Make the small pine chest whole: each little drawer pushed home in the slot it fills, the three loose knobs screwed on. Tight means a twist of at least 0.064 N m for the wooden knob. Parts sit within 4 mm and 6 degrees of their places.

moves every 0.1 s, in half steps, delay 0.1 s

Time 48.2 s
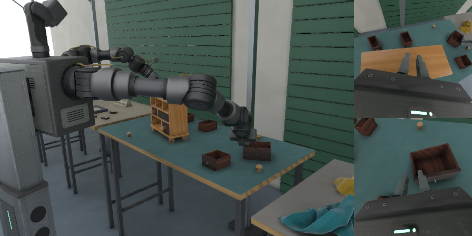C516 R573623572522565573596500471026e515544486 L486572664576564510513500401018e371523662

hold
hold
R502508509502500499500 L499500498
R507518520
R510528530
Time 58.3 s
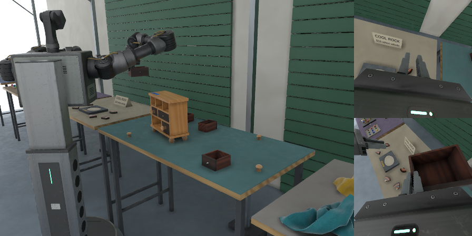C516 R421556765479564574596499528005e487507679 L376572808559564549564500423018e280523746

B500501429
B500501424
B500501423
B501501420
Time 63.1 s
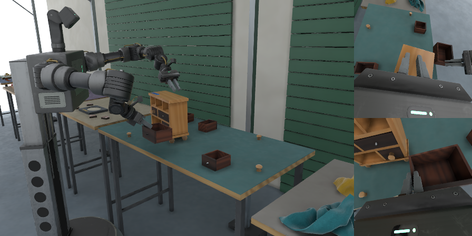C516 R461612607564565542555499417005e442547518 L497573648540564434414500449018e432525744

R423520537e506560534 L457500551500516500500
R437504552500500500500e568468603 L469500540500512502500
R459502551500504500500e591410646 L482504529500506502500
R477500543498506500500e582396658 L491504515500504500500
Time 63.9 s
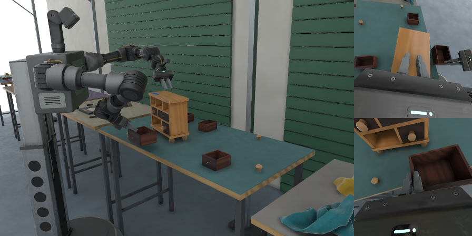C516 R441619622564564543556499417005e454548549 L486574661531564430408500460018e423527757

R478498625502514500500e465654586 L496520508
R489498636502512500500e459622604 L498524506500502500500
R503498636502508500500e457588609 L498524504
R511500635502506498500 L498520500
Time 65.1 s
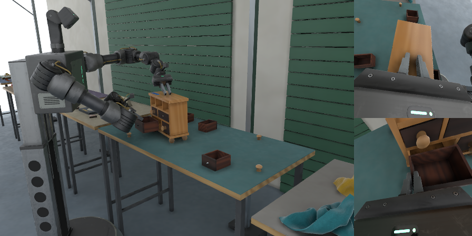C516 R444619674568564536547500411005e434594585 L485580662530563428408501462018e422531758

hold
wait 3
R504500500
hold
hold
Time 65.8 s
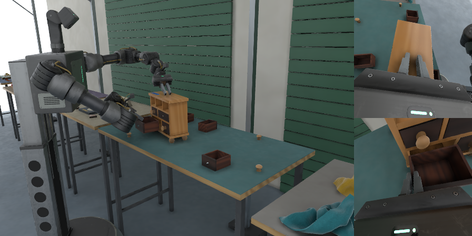C516 R445619674568564536547500411005e434594585 L485580662530563428408500462018e422531758

R508498505498502500500
R515498509
R523500514
R525500514
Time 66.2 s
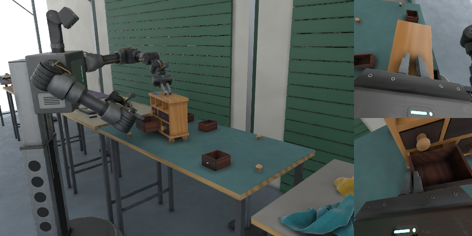C516 R446619675568564535546500411005e433595586 L485580662530563428408500462018e422531758

R525500514
R523500512500500500500
R518500507
hold
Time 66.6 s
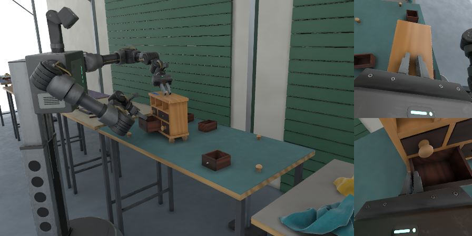C516 R450619678568565534545500411005e430598587 L485580662530563428408500462018e422531758

hold
hold
R518500507
R529500512
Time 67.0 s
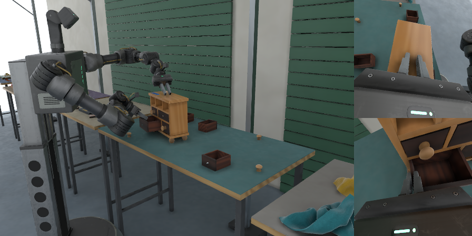C516 R451619678568565534545500411005e430599587 L485580662530563428408500462018e422531758

R537500516
R535502516500498498513
R525502510
hold
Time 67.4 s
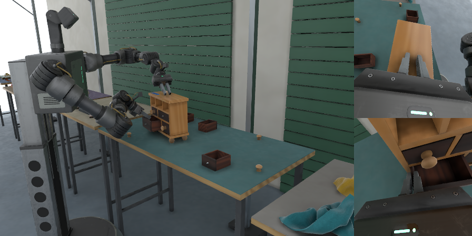C516 R456619681568565534545500411005e427602589 L485580662530563428408500462018e422531758

hold
R500498500
R490488497
R479476491
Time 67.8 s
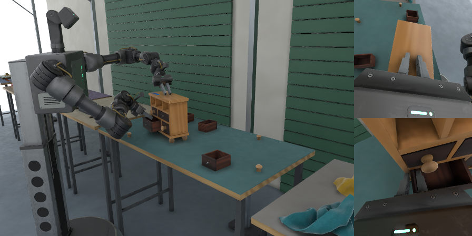C516 R457619681568565534545500411018e426602588 L485580662530563428408500462018e422531758

R465462482500502502500e532464502
R458456471
R465468456
R478486438500500500500
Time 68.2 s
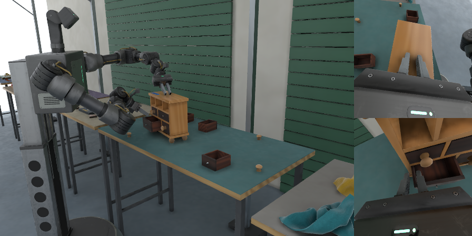C516 R451612678568565534545500411018e432596588 L485580662530563428408500462018e422531758

R487504423
R491516417500498500500e531476426
R498536438e520484439
R504556466e505500458
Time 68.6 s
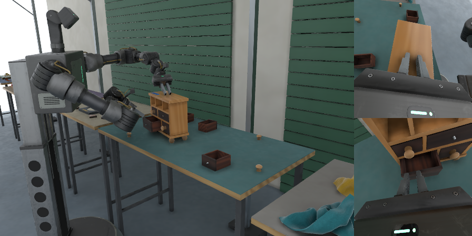C516 R446612663568564535546500411018e439590576 L485580662530563428408500462018e422531758

R509568491e489518477
R516568505e483528487
R529546516500500500500e472540492
R541522521e462550496
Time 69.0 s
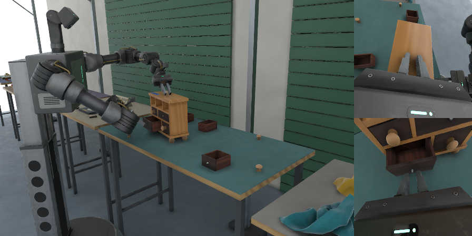C516 R448624660568564535546500411018e438592570 L485580662530563428408500462018e422531758

R551508523
R556506528
R558506528
R554504526
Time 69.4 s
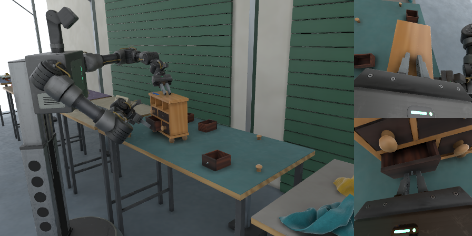C516 R456627664568565535546500411018e429603571 L484580662530563428408501462018e422531758

R545502521500500498500
R535502516
R523500512
hold
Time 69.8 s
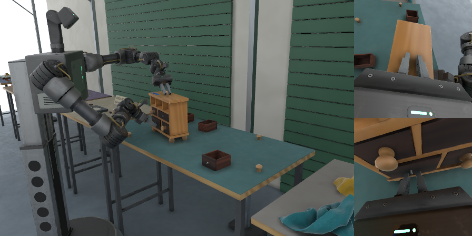C516 R464628668568565535546499411018e423608574 L485580662530563428408500462018e422531758

hold
hold
R508500503
R502496500
R490490493
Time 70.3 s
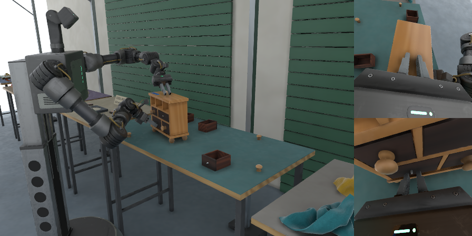C516 R465628668568565535546500411018e423609575 L485580662530563428408501462018e422531758

R477484483
R470482470502498498500
R481486449504496494500
R501494424507492488500
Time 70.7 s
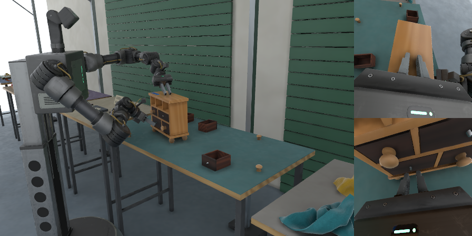C516 R461625665568564536546500411018e427605571 L485580662530563428408500462018e422531758

R520502401509492487500e534452380
R535504384509492487500e509464362
R544506379509494489500e477482352
R548504381509496491500e463480353
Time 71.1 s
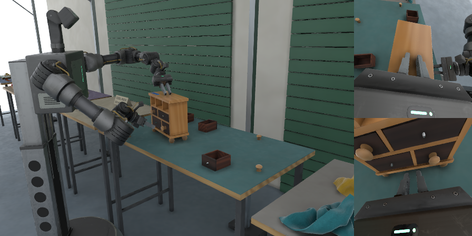C516 R463624647572555542551500414018e434596548 L485580662530563428408500462018e422531759

R552506383508498493500e465464363
R558506381506500494500
R562504384506500496503
R564504382504502496500
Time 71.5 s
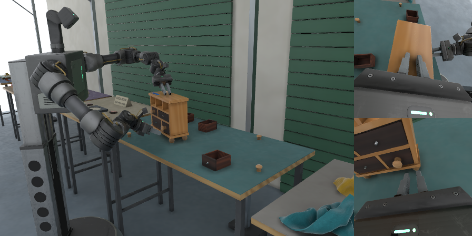C516 R473625623574549547552502415018e427590521 L485580662530563428408500462018e422531758

R564502384502504498500
R564502384
R568500384500504502504
R567498386498504504500e479440447
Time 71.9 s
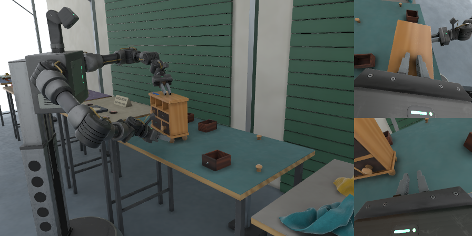C516 R486625599576546546551503414021e420578503 L485580662530563428408500462018e422531758

R569496388496504504500e487442459
R571496390494502506500
R575496393494502508500
R579494395491500509500
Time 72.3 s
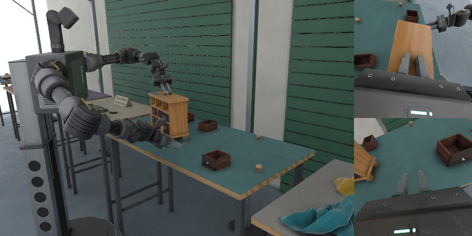C516 R499625576575549544549502413025e416567494 L485580662530563428408500462018e422531758

R583492399489496511500
R588492403489492511500
R588494411489488511500
R589494418491486511500
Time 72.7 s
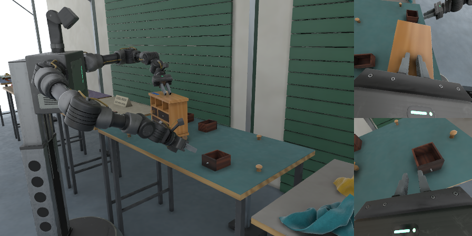C516 R516623555571557542551501414025e418560493 L485580662530563428408500462018e422531758

R578498435493488510500
R563504458494492508500
R545512483
R534518502498498502500
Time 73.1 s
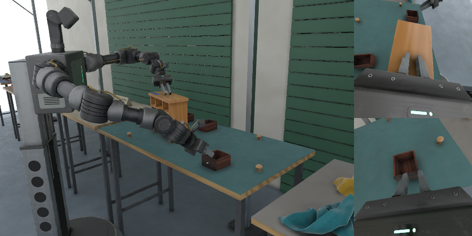C516 R531622541563563545558500419025e428556501 L485580662530563428408500462018e422531758

R521520509
hold
hold
hold
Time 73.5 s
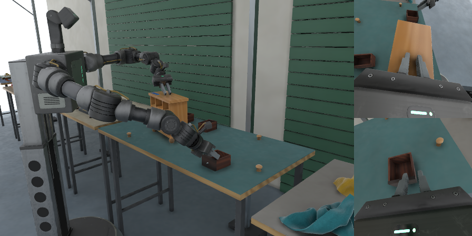C516 R536625542562564545559500419025e433558507 L485580662530563428408500462018e422531758

hold
hold
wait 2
R502504500
hold
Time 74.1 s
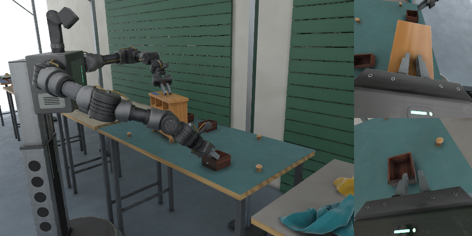C516 R536625542562564545559500419025e433558507 L485580662530563428408500462018e422531758

hold
hold
R511508509
R521518515
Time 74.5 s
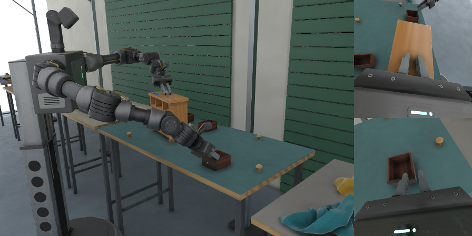C516 R536626542562564545559500419025e433558507 L485580662530563428408500462018e422531758

R531528524
R535534524
R533532524
R527526518
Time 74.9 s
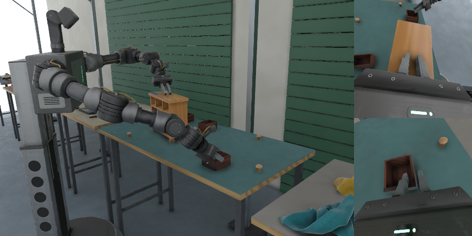C516 R542632547562564545559500419025e439563518 L485580662530563428408500462018e422531758

R515514511
hold
hold
R502502498500500500475
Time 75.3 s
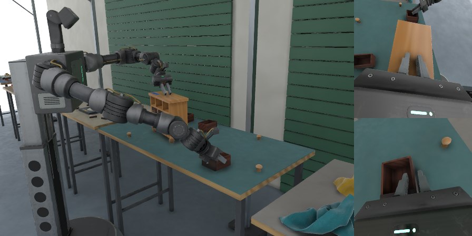C516 R544633548562564545559500419025e441564522 L485580662530563428408500462018e422531758

hold
hold
hold
hold
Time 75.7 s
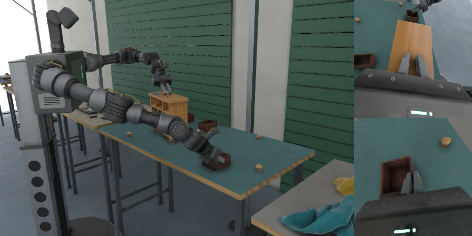C516 R544633548562564545559500419005e441564522 L485580662530563428408500462018e422531758

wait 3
R502486500 L500512502
R500470500 L500508502
R492448499500496500500 L500500500
R478438505500492500500 L500490500
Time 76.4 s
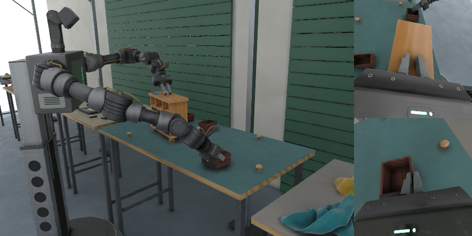C516 R543628548561564546560500420005e440560518 L485580662530564429408500462018e422531758

R451432515500492500500 L500476498
R424432533502494500500 L498466500
R403440548 L496466500
R394448559502500500500e440468428 L498472500
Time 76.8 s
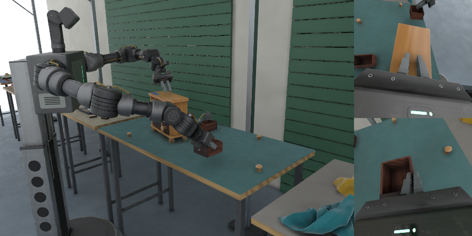C516 R533616552560564548562500422005e434554507 L485576662529564429408500462018e422529758

R394456567500502500500 L504482498
R395462573502504502500 L510488499
R397464576502504502500 L516496497
R395466575502504502500 L520500495
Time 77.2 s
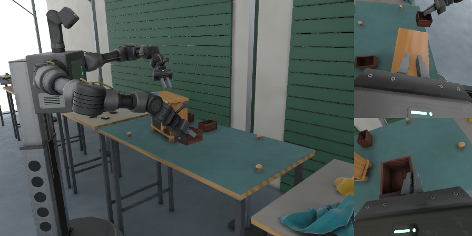C516 R511608566561564546561500420005e423549494 L486572662529564429408500462018e423526757

R397466576500504500500 L523504491
R397468580 L525506492
R398466584500502500500e523480517 L524510494
R404468586502504502500e542476537 L518512495
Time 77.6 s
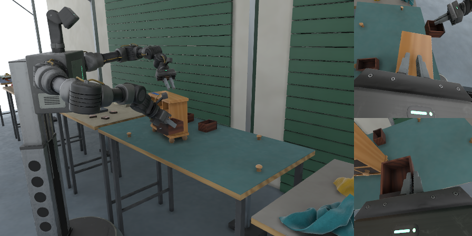C516 R490601581563564545559499419005e421547492 L491573660529564429408500462018e425526754

R406468592e562466558 L512514497
R412470595500502502500e585452588 L506516500
R418472599500502502500e604420629 L502520500
R428476600500504502500e611390679 L500520502e502506502
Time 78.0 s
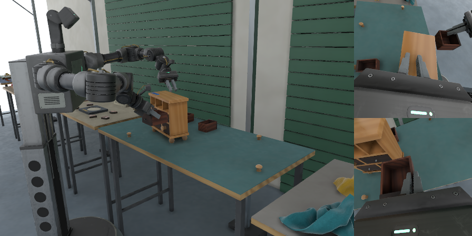C516 R472594599563564544557500418005e432540503 L493576659529564429408500462018e427528752

R442480598498506502500 L500516502
R452482597498508500500 L500510502
R462488600498508500500 L498512502
R473490609498512500500e473374773 L498508502
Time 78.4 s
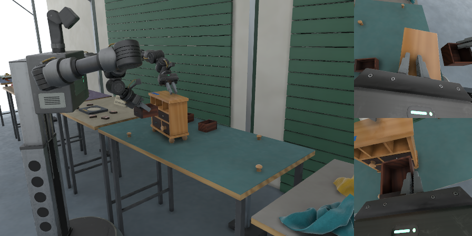C516 R460590618564564542554500416005e451516543 L493579659529564429408500462018e427529752

R483496609500514500500e439390741 L500508500
R496500592500512498500e443436665 L498510498
R510502571500508500500e473486576 L498510500
R523502544 L500514496
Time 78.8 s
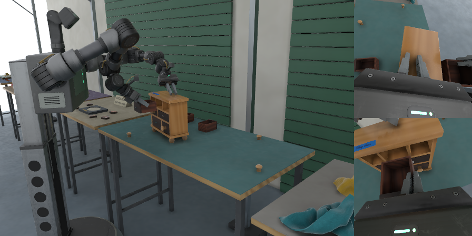C516 R457589639568564536547499412005e443497589 L493580660530564429408500462018e427530752

R529502522
R522500507 L502516498
hold
hold
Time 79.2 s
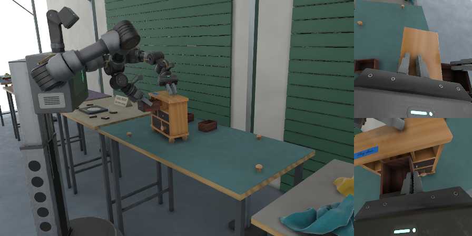C516 R462590643568564535546500411005e443498590 L493580659530563429408501462018e427531753

R500500502
hold
R508502501
R516502503
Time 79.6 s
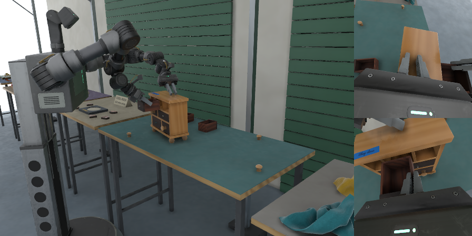C516 R461589643568564536546500411005e444498589 L493580659530563428408501462018e427531753

R522502507
R525502512
R525500512502500502500
R523500512
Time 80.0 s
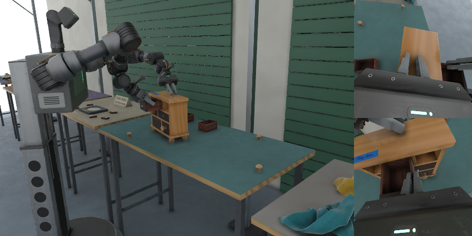C516 R465590645568564535547500411005e445500586 L493580659530563428408501462018e427531753

R519500509
hold
hold
R506502502
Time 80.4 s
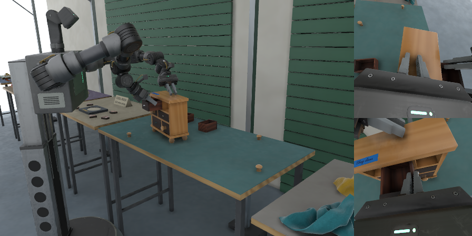C516 R468590646567565536547501412005e447502583 L493580659530563428408501462018e427531753

hold
R508502504
R517502509
R529502514
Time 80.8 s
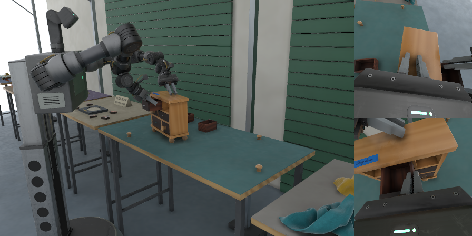C516 R469590646567565536547501412005e447502583 L493580659530563429408501462018e427531753

R535502516
R531502516500502500513
R521502511
hold
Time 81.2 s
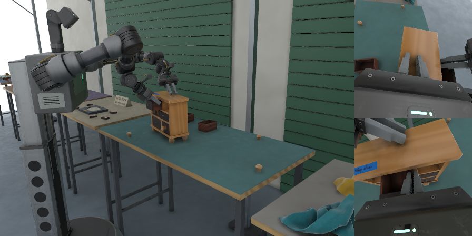C516 R473590649567565536547500411005e448504581 L493580659530563428408501462018e427531753

hold
R498498498
R490488493
R479476489
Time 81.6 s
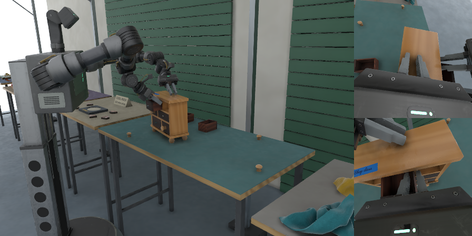C516 R473589649568565535546500411018e448504581 L493580659530563428408500462018e427531753

R463462482e476448506
R449458481e467438516
R442470492500500500500e463446542
R439488506
